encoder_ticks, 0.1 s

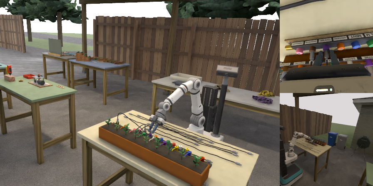R joints 12 15 106 19 21 -26, 670 -104 70, 64 -2 -76, 3 100 0, 25. Torso joints 307. Base. Camera 1868 740 816, -74 -61 -29, -65 76 6
2185,2215,3248,2262,2289,1754,25,307,0,0,2048

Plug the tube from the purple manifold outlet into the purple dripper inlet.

2184,2210,3244,2233,2304,1787,25,307,0,0,2048
